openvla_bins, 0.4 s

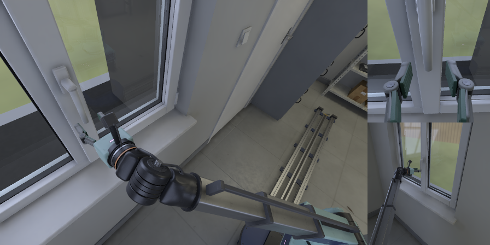R -238 3 463, -74 -49 46, 67 -50 54, 48. Base. Camera 1622, 16 -62 -77

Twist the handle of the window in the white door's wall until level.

111 113 135 139 119 136 117 128 128 128
